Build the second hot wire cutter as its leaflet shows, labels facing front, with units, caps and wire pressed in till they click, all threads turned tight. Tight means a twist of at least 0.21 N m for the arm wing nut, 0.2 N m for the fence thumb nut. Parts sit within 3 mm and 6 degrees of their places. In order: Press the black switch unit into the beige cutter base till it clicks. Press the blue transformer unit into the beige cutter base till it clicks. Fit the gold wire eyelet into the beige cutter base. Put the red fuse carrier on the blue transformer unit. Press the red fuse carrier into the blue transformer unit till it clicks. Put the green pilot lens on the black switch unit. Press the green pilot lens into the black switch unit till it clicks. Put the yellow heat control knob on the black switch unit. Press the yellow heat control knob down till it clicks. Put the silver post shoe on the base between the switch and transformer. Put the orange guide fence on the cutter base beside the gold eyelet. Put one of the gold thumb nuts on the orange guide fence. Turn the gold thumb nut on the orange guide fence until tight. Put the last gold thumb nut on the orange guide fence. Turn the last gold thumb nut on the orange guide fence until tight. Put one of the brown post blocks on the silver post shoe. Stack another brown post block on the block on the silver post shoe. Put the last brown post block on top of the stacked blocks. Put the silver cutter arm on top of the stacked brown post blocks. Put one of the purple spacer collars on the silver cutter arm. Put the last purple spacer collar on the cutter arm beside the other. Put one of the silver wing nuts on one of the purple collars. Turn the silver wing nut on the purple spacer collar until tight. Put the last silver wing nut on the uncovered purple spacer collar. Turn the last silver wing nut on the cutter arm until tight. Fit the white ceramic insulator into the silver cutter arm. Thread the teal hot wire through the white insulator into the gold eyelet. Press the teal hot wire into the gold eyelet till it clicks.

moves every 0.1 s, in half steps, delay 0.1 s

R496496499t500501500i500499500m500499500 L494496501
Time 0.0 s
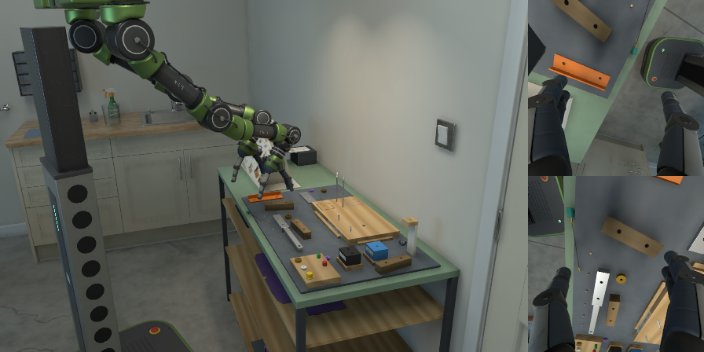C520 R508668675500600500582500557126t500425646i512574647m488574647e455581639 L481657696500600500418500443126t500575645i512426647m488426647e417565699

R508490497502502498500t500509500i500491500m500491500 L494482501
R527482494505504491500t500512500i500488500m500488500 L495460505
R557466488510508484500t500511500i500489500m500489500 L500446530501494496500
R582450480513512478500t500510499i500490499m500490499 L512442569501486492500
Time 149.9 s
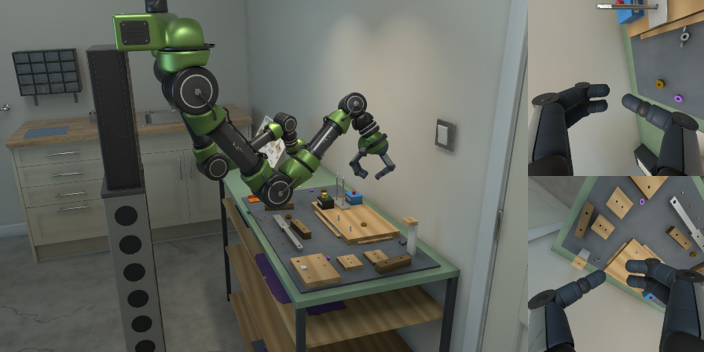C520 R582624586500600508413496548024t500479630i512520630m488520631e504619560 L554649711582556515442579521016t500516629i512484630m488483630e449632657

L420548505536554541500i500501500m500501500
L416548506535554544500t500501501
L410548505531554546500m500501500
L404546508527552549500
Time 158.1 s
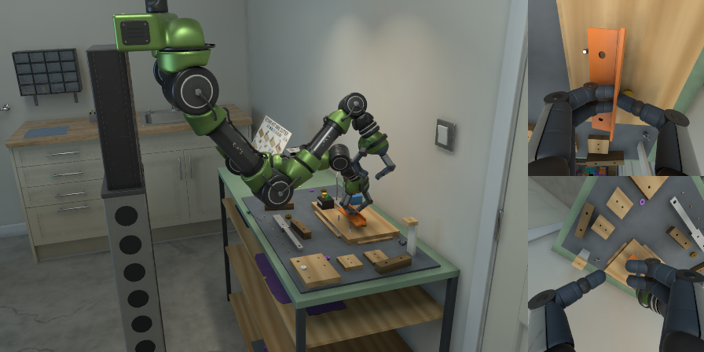C520 R582624586500600509413496548024t500479630i512520630m488520631e503619560 L581675632500600500596500528000t500508628i512492630m488492630e477620637

L479506495496500515500
L477506495494500517500
L477508493494500517500
L477506495494500517500
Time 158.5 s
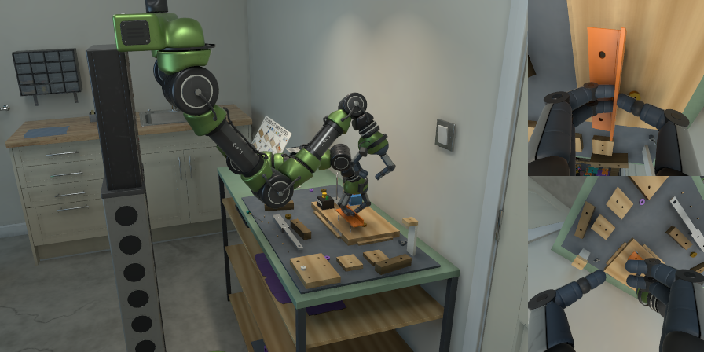C520 R582624586500600509413496548024t500479630i512520630m488520631e503619560 L578676632493600498596507528000t500508629i512492630m488492630e478619637

L483502496
hold
L496504499
L498510498
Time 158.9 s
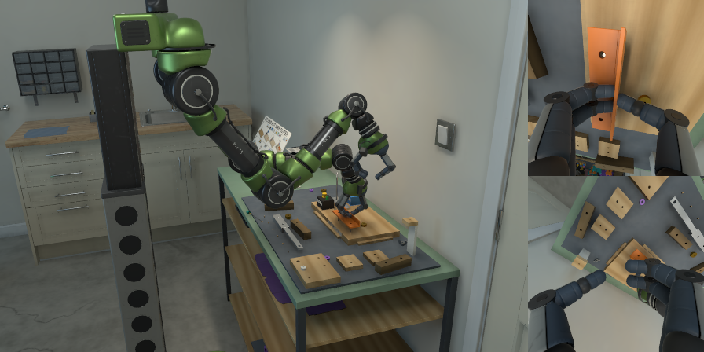C520 R582624586500600509413496548024t500479630i512520630m488520631e503619560 L575677631485599496595515527000t500508629i512492630m488492630e480618637

L498514498
L498514500
hold
hold
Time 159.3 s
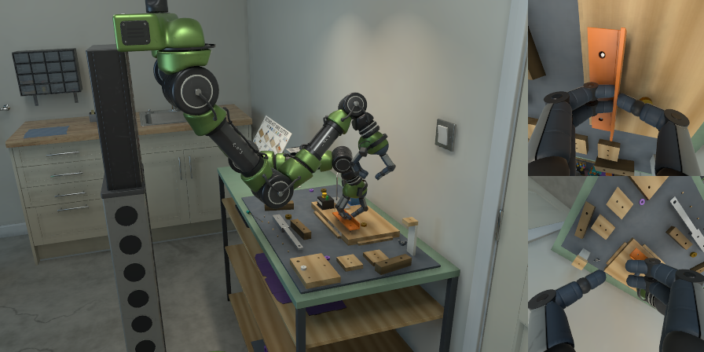C520 R582624586500600509413496548024t500479630i512520630m488520631e503619560 L575679631485599496595515527000t500508629i512492630m488492630e480618637

hold
hold
L498506500
L498514500
L498520500
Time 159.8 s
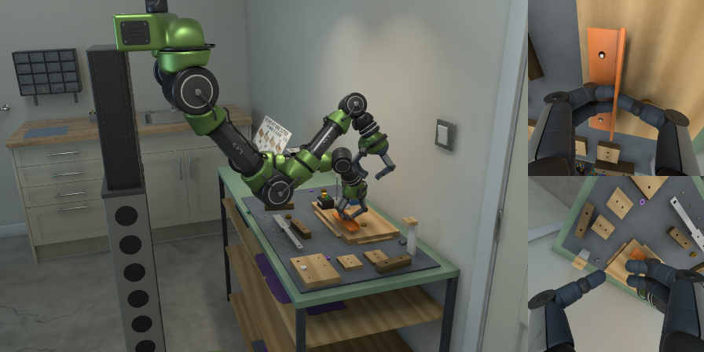C520 R582624586500600509413496548024t500479630i512520630m488520631e503619560 L575680631485599496595515527000t500508629i512492630m488492630e480618637

L498518500
L498512498
hold
Lm500510493
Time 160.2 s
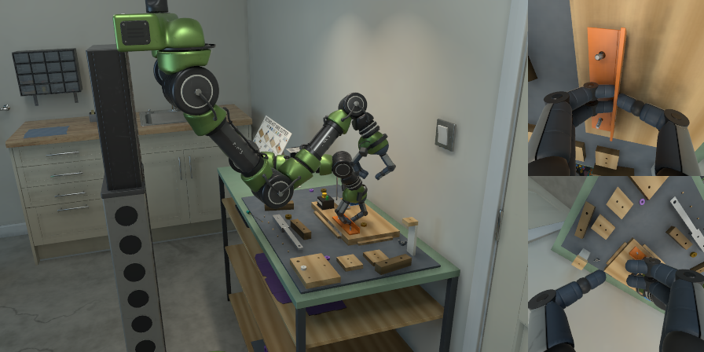C520 R582624586500600509413496548024t500479630i512520630m488520631e503619560 L575684631485599496595515527000t500508629i512492630m488492630e480618637

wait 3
Ri500501501
Rt500494506i500506506m500506505
Rt500477516i500523516m500522515
Rt500458517i500542517m500541517
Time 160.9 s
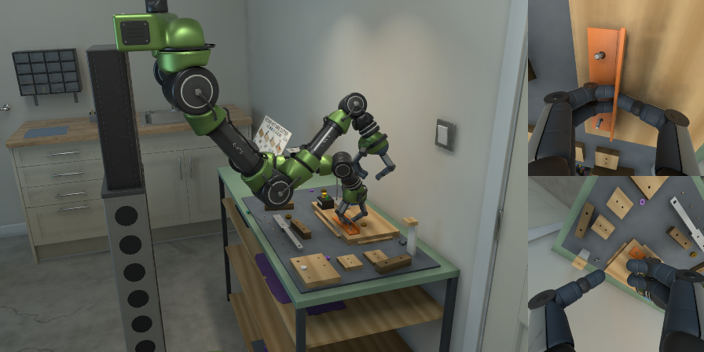C520 R582624586500600509413496548030t500476633i512523634m488523634e503619560 L575684631485599496595515527000t500508628i512492630m488493630e480618637

Rt500456511i500547510m500546510
Rm500533502
Rt500483498i500517498m500517498
hold
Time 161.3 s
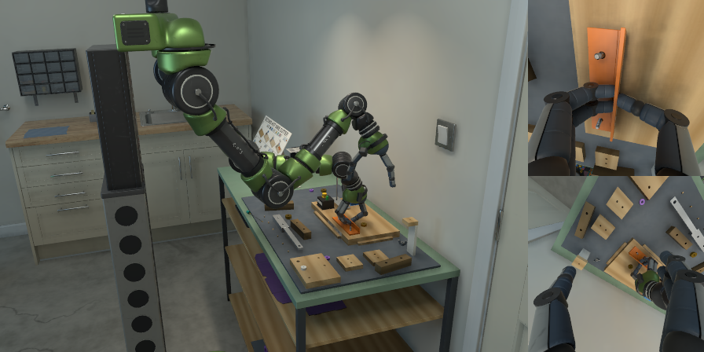C520 R582624586500600509413496548123t500430647i512571648m488570648e503619560 L575684631485599496595515527000t500508628i512492630m488493630e480618637

hold
Lt500494497i500507495m500507495
Lt500498499i500503498m500503498
L498498500t500501500i500499500m500499500
L498496500t500502500i500498500m500498500
L498488500t500503500i500497500m500497500
L498474500t500504500i500496500m500496500
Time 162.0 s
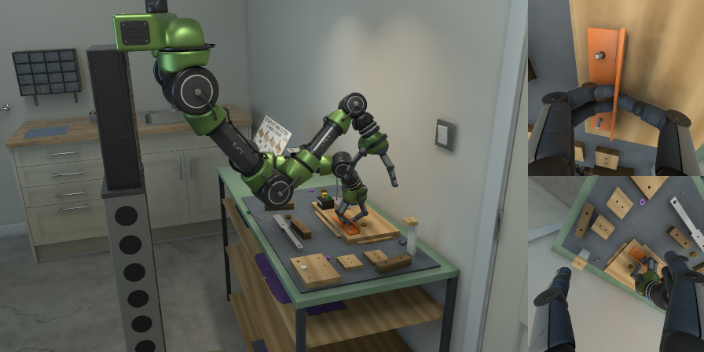C520 R582624586500600509413496548126t500425646i512574647m488573647e503619560 L575684631485599496595515527002t500510629i512491631m488491630e480618637

L498450500t500507500i500494500m500494500
L498426500t500505500
L498406500i500497500
L498394500
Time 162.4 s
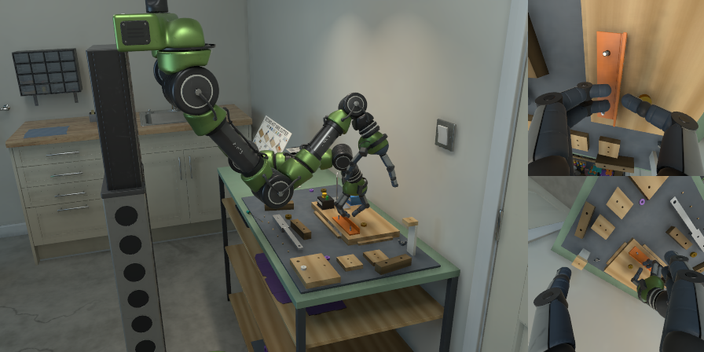C520 R582624586500600509413496548126t500425646i512574647m488573647e503619560 L575675631486599496595515527014t500516629i512485630m488485630e480618637

L498390500
L498392500
L498408500t500500501
L498428500
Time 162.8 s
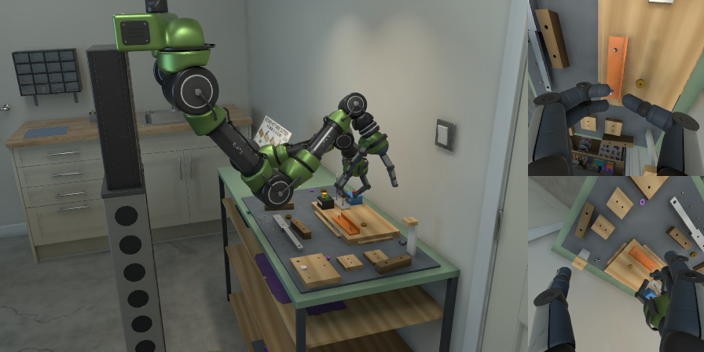C520 R582624586500600509413496548126t500425646i512574647m488573647e503619560 L575656631486599496595515527015t500516629i512485631m488484630e481617637

L498456500
L496478501
hold
hold
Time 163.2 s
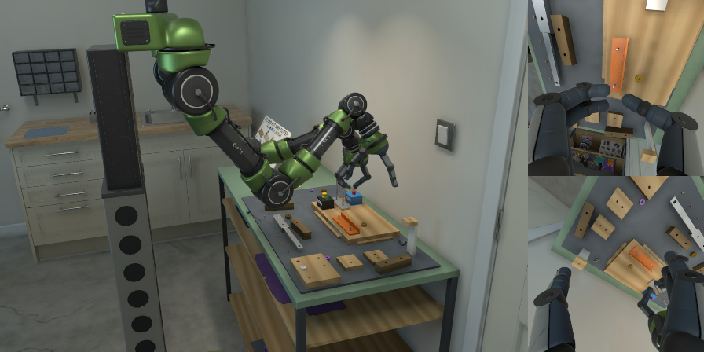C520 R582624586500600509413496548126t500425646i512574647m488573647e503619560 L575649631486599496595515527015t500516630i512485631m488484630e483615637

hold
hold
B500505500
B500513500
B500524500
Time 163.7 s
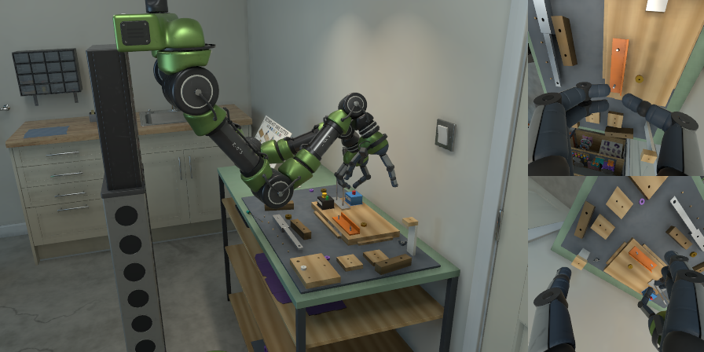C520 R582624587500600509412496548126t500425646i512574647m488573647e503619561 L575649631485599496595515527015t500516630i512485631m488484630e483615637

B500533500
B500542501
B500549501
B500556500
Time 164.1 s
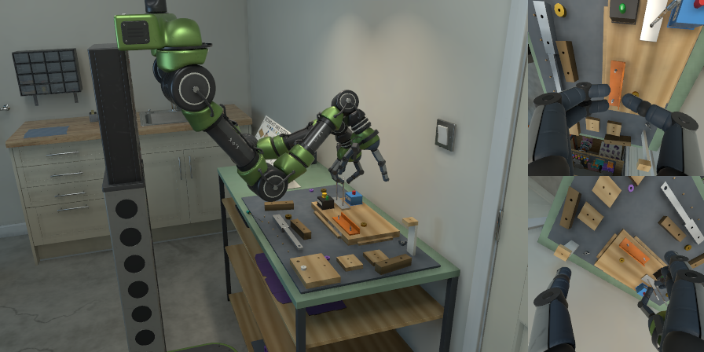C520 R578624602500600509412496548126t500425646i512574647m488573647e500619573 L570649647485599496595515527015t500516630i512485631m488484630e480616650

B500561500
B500565501
B499567501
B499569501
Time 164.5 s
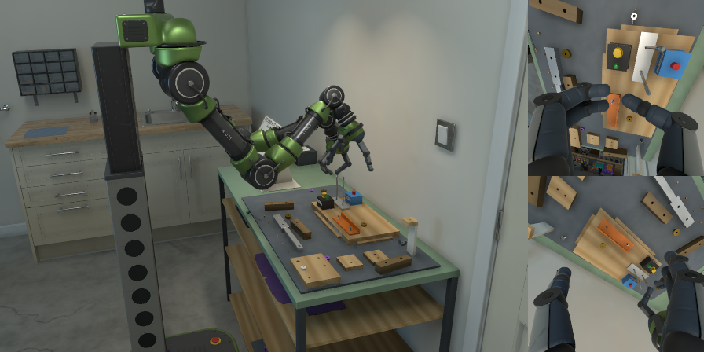C520 R571624627500600509412496548126t500425646i512574647m488573647e493619598 L563649672485599496595515528015t500516630i512485631m488484630e473615674

B500569501
B500567501
B500564500
B500560500
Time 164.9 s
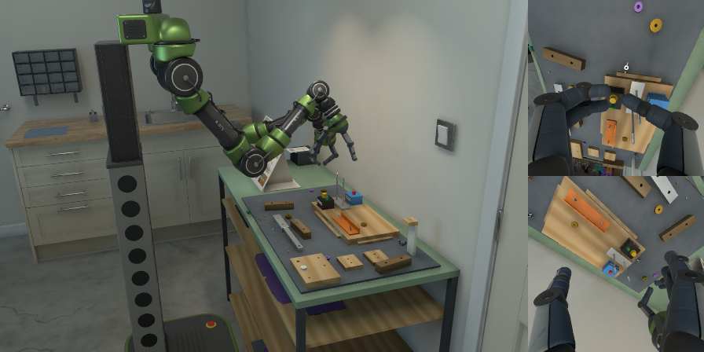C520 R562624656500600508412496548126t500425646i512574647m488573647e485619626 L555649701485599496595515528015t500516630i512485631m488484630e465615703

B500554500
B500547501
B500539501
B500531500
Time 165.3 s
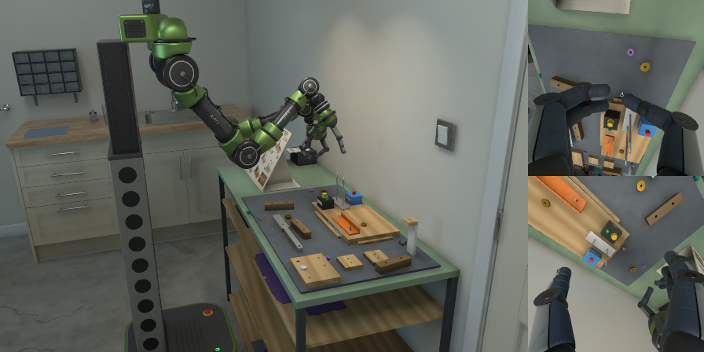C520 R556623678500600508412497548126t500425646i512574647m488573647e479619649 L549649723485599495595515528015t500516630i512485631m488484630e458615725

B500521500
B500511500
hold
hold
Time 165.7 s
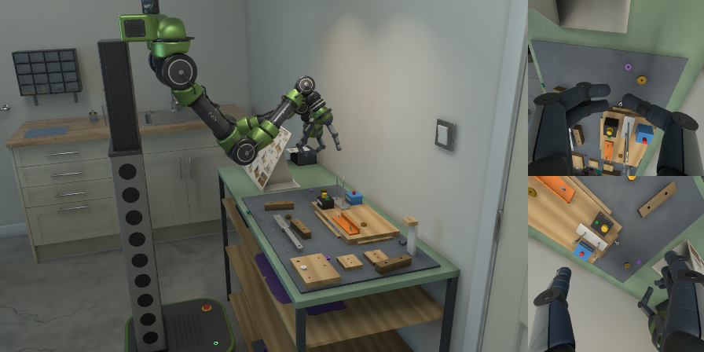C520 R554623686500600508412497548126t500425646i512574647m488573647e476619658 L547649731485599495595515528015t500516630i512485631m488484630e455615735

hold
hold
hold
hold
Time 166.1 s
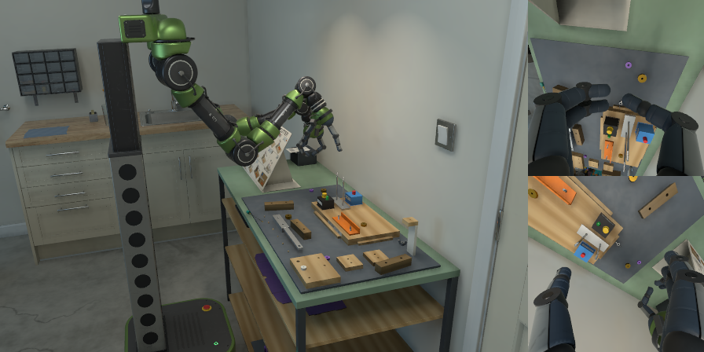C520 R555624684500600509412496548126t500425646i512574647m488573647e476619658 L547649729485599496595515528015t500516630i512485631m488484630e455615735

hold
hold
hold
R486516490500504500500t500504500i500496500m500497500
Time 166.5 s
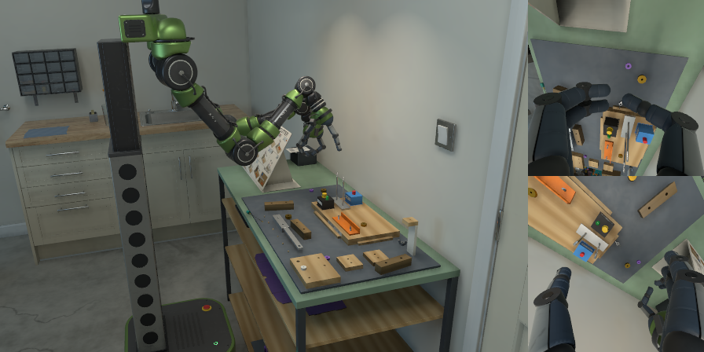C520 R555624685500600508412496548126t500425646i512574647m488573647e476619658 L547649730485599496595515528015t500516630i512485631m488484630e455615735

R473534484498510500500t500512500i500488500m500489500
R455562470496518501500
R442580462496526501500t500510499i500490499m500490499
R433594455496528501500t500510499i500490499m500490499
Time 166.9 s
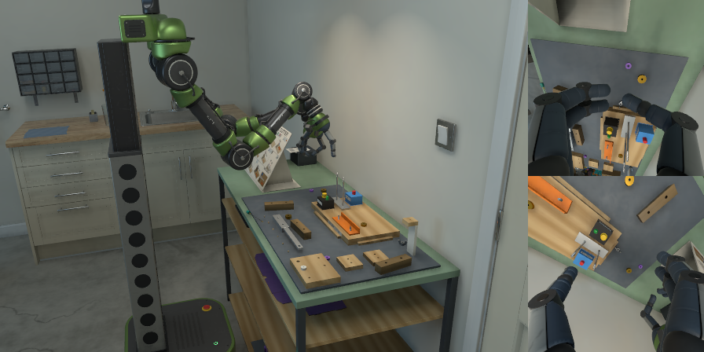C520 R550631682501600507416497554110t500436646i512563647m488563647e472622656 L547649730485599496595515528015t500516630i512485631m488484630e455615735

R431596453496530501500t500511499i500489499m500490499
R431598453494530503500t500512500i500488500m500489500
R433598453494530503500t500512500i500487500m500488500
R433600453494528503500t500513500i500487500m500487500
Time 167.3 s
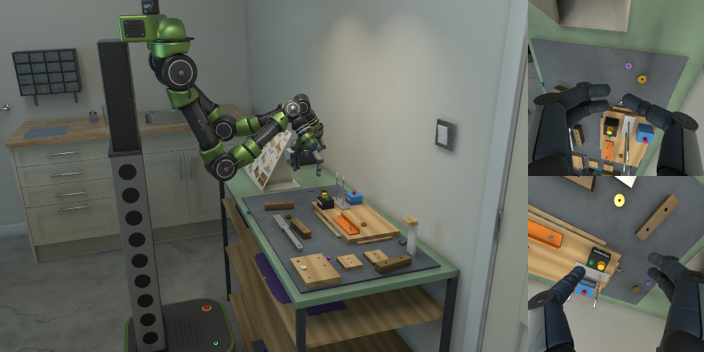C520 R538648673501600505427498568085t500449645i512550646m488551646e457630649 L547649730485599496595515528015t500516630i512485631m488484630e455615735

R433598453496528501500t500512500i500488500m500488500
R431598453496528501500t500512500i500488500m500488500
R433594455496528501500t500512500i500488500m500488500
R442580462496524503500t500512500i500488500m500488500
